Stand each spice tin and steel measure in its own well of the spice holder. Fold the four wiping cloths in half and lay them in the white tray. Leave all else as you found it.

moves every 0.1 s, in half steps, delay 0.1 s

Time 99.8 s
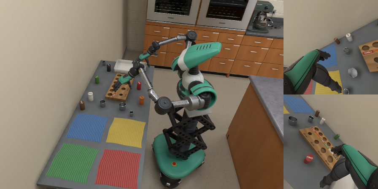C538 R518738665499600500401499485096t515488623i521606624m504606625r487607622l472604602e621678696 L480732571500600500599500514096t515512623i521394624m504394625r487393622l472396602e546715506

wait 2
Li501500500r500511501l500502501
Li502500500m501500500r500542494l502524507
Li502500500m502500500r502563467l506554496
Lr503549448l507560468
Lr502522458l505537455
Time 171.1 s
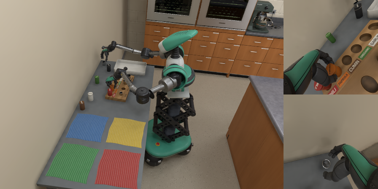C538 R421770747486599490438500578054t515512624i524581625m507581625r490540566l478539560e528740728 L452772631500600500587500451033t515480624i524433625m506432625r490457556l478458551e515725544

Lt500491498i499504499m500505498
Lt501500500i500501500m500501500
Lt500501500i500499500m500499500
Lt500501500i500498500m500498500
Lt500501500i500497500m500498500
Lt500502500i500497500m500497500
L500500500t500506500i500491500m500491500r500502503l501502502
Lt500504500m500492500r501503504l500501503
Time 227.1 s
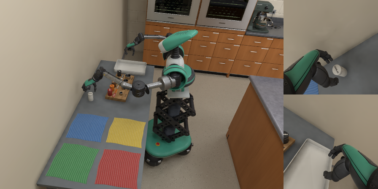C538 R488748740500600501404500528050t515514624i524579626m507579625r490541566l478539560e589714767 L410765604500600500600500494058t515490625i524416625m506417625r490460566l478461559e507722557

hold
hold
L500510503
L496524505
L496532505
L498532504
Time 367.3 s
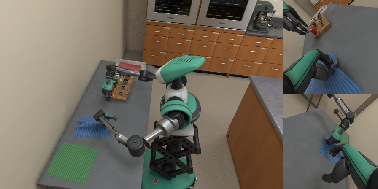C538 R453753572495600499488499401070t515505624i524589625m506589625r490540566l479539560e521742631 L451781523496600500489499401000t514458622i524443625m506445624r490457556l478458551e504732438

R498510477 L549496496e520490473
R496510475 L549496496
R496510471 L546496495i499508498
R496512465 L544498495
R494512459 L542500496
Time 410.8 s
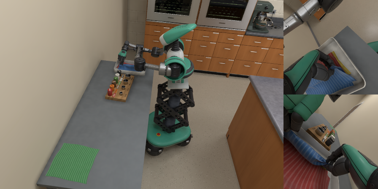C538 R468775735479592466489464407001t515535625i524551626m506550626r490543556l478542551e558758774 L514775730492593464489463408000t514458622i524445625m506445624r490457556l478458551e511720641

R502510513e506496508 L501510512
R502506509498500501500 L502506509
R501502504 L501502504498500501500
hold
R500500500
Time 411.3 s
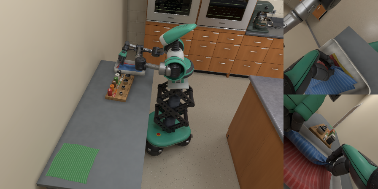C538 R468777738478591465490462408001t515535625i524551626m506550626r490543556l478542551e559758775 L514778733491593463490462408000t514458622i524445625m506445624r490457556l478458551e512721645

L500500500
hold
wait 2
R500500497
hold
hold
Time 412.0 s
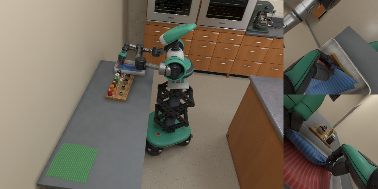C538 R468777738478591465490462408001t515535625i524551626m506550626r490543556l478542551e559758775 L514778733491592463490462408000t514458622i524445625m506445624r490457556l478458551e512721645

hold
R501504504497500500500 L502504503
R502508509 L502508506497500500500
R502510509497502500500 L503512508494500499500
R502508509496502501500 L503512508
R502504506497500500500
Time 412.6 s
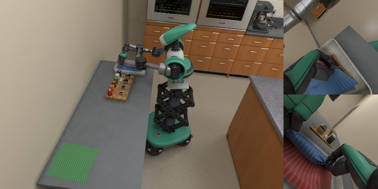C538 R468779739478591464489461409001t515535625i524551626m506550626r490543556l478542551e559758775 L515779734492592461490460409000t514458622i524445625m506445624r490457556l478458551e513721647

hold
hold
hold
R500500500
Rm499491495 Lt503488496
Rt501512496i499496498m500497497r500499502l500499501 L500500500t502494498i499502499m500502499r500500502l501501501
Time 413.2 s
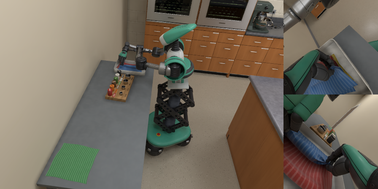C538 R469779740479590462489460409001t515535625i524551626m506550626r490543556l478542551e560758775 L515780734491592461490460409000t514458622i524445625m506445624r490457556l478458551e514722648

Rt500501498i500508500m500509499r500498506l501499502 L498500501498500501500t501506500i500494500m500494500r500501504l501503503
R501500502t500492500i499509499m500515500r500497506l501498507 L500500503t501514502i500489501m500488501r500501506l501502507
R501500504t499489500i500514500m500516500r500499507 L501498504t501516502i500489500m500488501r500501504
R501500504i500511500 Lt500510501l500500504
R500498503t500497500m500504500r500501503l500500502 L500500503i500498500m500498500r500500502
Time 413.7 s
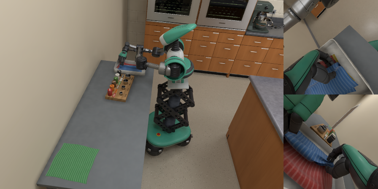C538 R469779740479590462489460409022t515528624i523564625m506566625r490540564l479540558e560758775 L515780735491591460490459409024t515472624i524434625m506433625r490459562l479461558e514721649

R500498503i500502500r500500502 L501500504l500500501
R501500504498500501500 Lr500500502l500500501
Rl500499501 L502500503r500500502
R501500502 L500500503
Lr500501501
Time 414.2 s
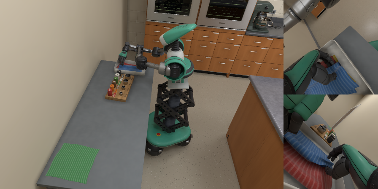C538 R469779741478590462489459410026t515526624i524568626m506568625r490540566l479539560e560758775 L515780736491591460490459409026t515474624i524433625m506432625r490459565l479461559e515722650

hold
L501498502498500501500
hold
R501500502 L500500500500500500500
hold
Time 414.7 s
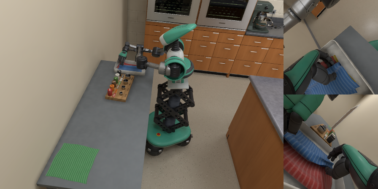C538 R469779741478590462489459409026t515526624i524568626m506568625r490540566l478539560e560758775 L515780736491591459490459410026t515474624i524433625m506432625r490460566l479461559e515721651

hold
hold
R500498500
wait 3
R500488500503500500500 L501488502503500500500
R500478503507500500500 L502476503504500499500
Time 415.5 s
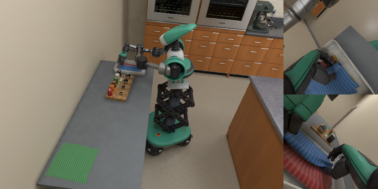C538 R469779741478590462489459409026t515526624i524568626m506568625r490540566l478539560e560758775 L515780736491591460490459409026t515474624i524433625m506432625r490460566l479461559e515722650

R501472504507500500500 L502470503507500500500
R501472504507498500500 L502472503507500500500e496486491
R501472504507498500500 L501474504507500500500e496486491
R501474504507500500500 L501476504506500498500e496488495
R502486503 L501484502
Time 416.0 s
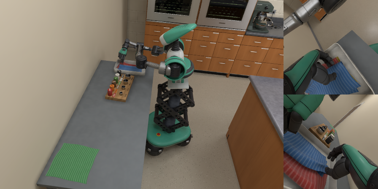C538 R469772743479592468490465407026t515526624i524568626m506568625r490540566l478539560e558755776 L515773738491593466490465407026t515474624i524433625m506432625r490460566l479461559e514719648

hold
hold
hold
R499492498502500499500t500494500i500506500m500506500 L500480493507500500500t500506500i500493500m500494500
R499482498505498496500t500488500i500512500m500512500 L499458486514500499500t500512500i500488500m500488500
R498472497508498494500t500484500i500516500m500516500 L495436474519500498500t500516500i500484500m500484500e478476441
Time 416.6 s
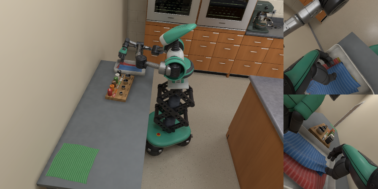C538 R469771743479593469489467406029t515525624i524569626m506569625r490540566l478539560e558754777 L515770738492594468489467406029t515475624i524431625m506431625r490460566l479461559e513718646

R499468496510498493500t500483500i500516500m500516500 L494426459520500497500t500516500i500484500m500484500e477474430
R499466496510500493500m500510500 L493438440520500497500i500490500e477484412
R499466498508500491500t500494500 L489458426516500498500
R498464497508498491500 L488476417512500496500
R498464497510498493500 L487488412508500497500
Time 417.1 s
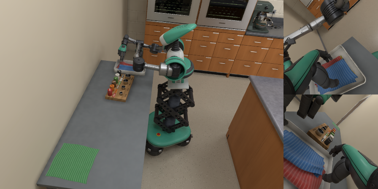C538 R469763743485596476489475404069t515505624i524589626m506589625r490540566l478539560e553749777 L513755726493599485489485402069t515495624i524411625m506411625r490460566l479461559e507714626

R497466492511498494500 L487492410506500498500
R497468490510498493500 L487494410506500498500e511510402
R496472481510498493500 L487494410506500498500e519510401
R496476475509500496500 L487494410506500498500e525512404
R496484471508500497500 L486494408506500498500e532514406
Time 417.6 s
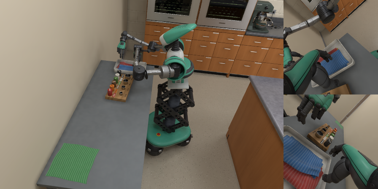C538 R468754741492599485489484402070t515504624i524589626m506589625r490540566l478539560e547743775 L509752702494600493489493401069t515495624i524411625m506411625r490460566l479461559e508717599

R494490469506500498500 L485492409506502498500e539512408
R495492466504500499500 L480494413506502498500e543510418
R495494466503500500500 L472494416506500498500
R495496466503500500500 L460496420
R495498466504500499500 L450496427502500499500
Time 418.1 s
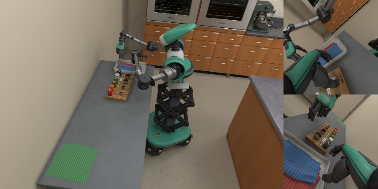C538 R467751732494599490489490401070t515504624i524589626m506589625r490540566l478539560e543741772 L504751679495600500488500401069t515495624i524411625m506411625r490460566l479461559e519720575

R493498468504500499500 L439498436502500499500
R492498466504500499500 L432498443
R495498466 L426500451
R495496466503500500500 L422500456
R493496468506500501500 L419500466e486496515
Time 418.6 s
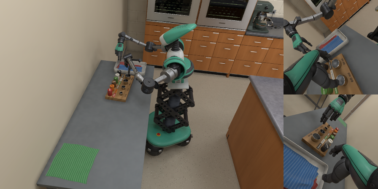C538 R465751723495600494489493401070t515504624i524589626m506589625r490540566l478539560e539741768 L488750662496600502489502401069t515495624i524411625m506411625r490460566l479461559e525722568

R495496466 L415500476e478496527
R495496466503500500500 L412500489e470494537
R494496469504500499500 L413500497
R496498471 L422498503
R496498475503500500500 L435498504
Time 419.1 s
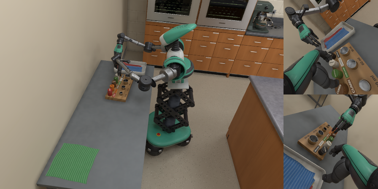C538 R463750715495600498489498401070t515504624i524589626m506589625r490540566l478539560e535740763 L465750657497600502488501401069t515495624i524411625m506411625r490460566l479461559e519721576

R498498481 L452498503
R499496488 L467498502
R500498493 L481500502
hold
hold
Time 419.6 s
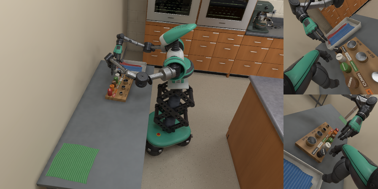C538 R462750710495600500489499401070t515504624i524589626m506589625r490540566l478539560e534739761 L453750658496600502488501401069t515495624i524411625m506411625r490460566l479461559e514720585

hold
B500501500
B500504500
B500509500
B500514500
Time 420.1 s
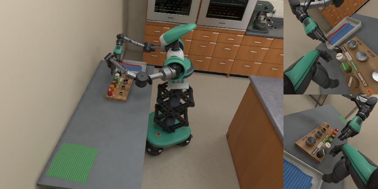C538 R462750710495600499489499401070t515504624i524589626m506589625r490540566l478539560e534739760 L453750658496600501488501401069t515495624i524411625m506411625r490460566l479461559e513720584

B499519501
B499524501
B499528500
B500532500
B499536501
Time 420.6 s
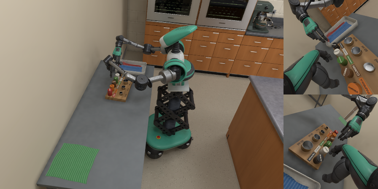C538 R461750699495600499489499401070t515504624i524589626m506589625r490540566l478539560e533739749 L452750646496600501489501401069t515495624i524411625m506411625r490460566l479461559e512720573

B499540501
B499544501
B499548501
B499551501
B499554501
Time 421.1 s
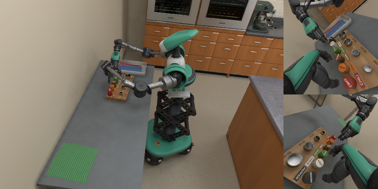C538 R459750676495600499489499401070t515504624i524589626m506589625r490540566l478539560e530739727 L449750624496600501489501401069t515495624i524411625m506411625r490460566l479461559e510720551

B499557501
B499559501
L502498499 B498561501
B498564501
B498566501
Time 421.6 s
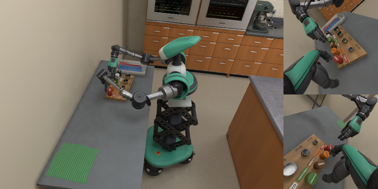C538 R455750645495600499490499401070t515504624i524589626m506589625r490540566l478539560e526739696 L446750593496600502489501401069t515495624i524411625m506411625r490460566l479461559e508720520

B499567501
B499567501
B499568501
B498568501
B498568502
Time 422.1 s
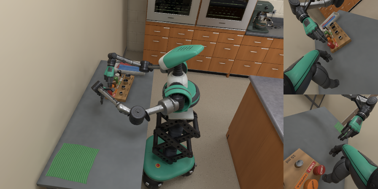C538 R452750609495600499490499401070t515504624i524589626m506589625r490540566l478539560e523739660 L443750556496600502490501401069t515495624i524411625m506411625r490460566l479461559e505720484

B498568502
B498568501
B499566501
B499564501
B499563501
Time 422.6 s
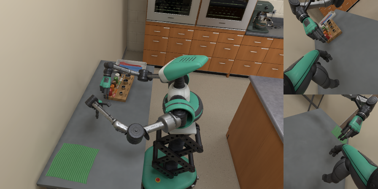C538 R449750572495600499490499400070t515504624i524589626m506589625r490540566l478539560e519739624 L440750519496600502490501400069t515495624i524411625m506411625r490460566l479461559e502720448

B498561501
B498559501
B498556501
B499553501
B499550501
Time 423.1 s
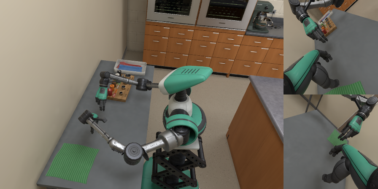C538 R446750539495600499491499400070t515504624i524589626m506589625r490540566l478539560e516739592 L437750487496600502491501400069t515495624i524411625m506411625r490460566l479461559e500720415

B499546501
B499542501
B499539501
B499535501
B500531500
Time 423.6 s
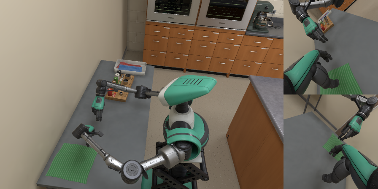C538 R444750515495600499491499400070t515504624i524589626m506589625r490540566l478539560e514739567 L435750462496600502491501400069t515495624i524411625m506411625r490460566l479461559e498720391

B500526500
B500521500
B499517501
R502498503500500500500 B499512501
B500507500
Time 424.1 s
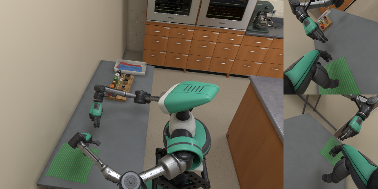C538 R442750501495600499491499400070t515504624i524589626m506589625r490540566l478539560e512739554 L434750449496600502491501400069t515495624i524411625m506411625r490460566l479461559e497720378

hold
hold
hold
hold
hold
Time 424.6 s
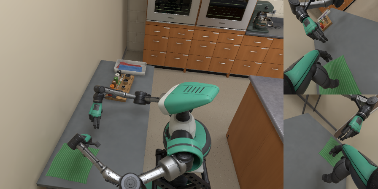C538 R442750500495600499491499400070t515504624i524589626m506589625r490540566l478539560e512739552 L434750447496600501491501400069t515495624i524411625m506411625r490460566l479461559e497720376

hold
hold
hold
L498512501
L497528500500502500500
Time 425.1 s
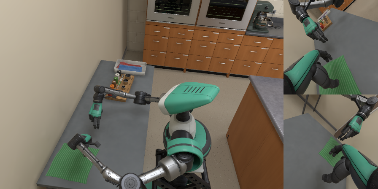C538 R442750500495600499491499400070t515504624i524589626m506589625r490540566l478539560e512739552 L434750447496600502491501400069t515495624i524411625m506411625r490460566l479461559e497720376

L496546501500504500500
L493556500500506500500
L491558502500506500500
L491558502500504500500
L494560502500504500500
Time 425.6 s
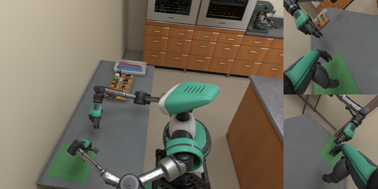C538 R442750500495600500491499400070t515504624i524589626m506589625r490540566l478539560e512739552 L432764447496600502487501401069t515495624i524411625m506411625r490460566l479461559e496725378

L493560500500506500500
L494560499e498516511
L496558501
L498552501498502501500
L500544500
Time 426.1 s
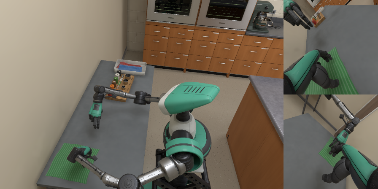C538 R442750500495600500491499400070t515504624i524589626m506589625r490540566l478539560e512739552 L430780448497600502484501401069t515495624i524411625m506411625r490460566l479461559e496731381

L502532499
L500522500
L500512500
hold
hold
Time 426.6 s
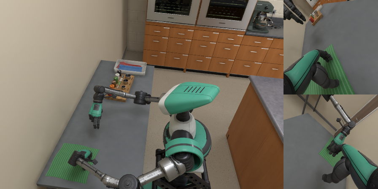C538 R442750500495600500491499400070t515504624i524589626m506589625r490540566l478539560e512739552 L430787448496600501483501401069t515495624i524411625m506411625r490460566l479461559e496734382

hold
L501500502
L501502502
L500506500
L500506500
L500506500
L500506500
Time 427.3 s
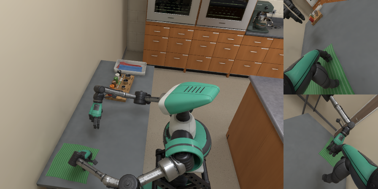C538 R442750500495600500491499400070t515504624i524589626m506589625r490540566l478539560e512739552 L430788448496600501483501401069t515495624i524411625m506411625r490460566l479461559e496735383

L502508499i500499500
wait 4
Lt501500501i500498500
hold
L500508500
L500508500500500500500t501501500
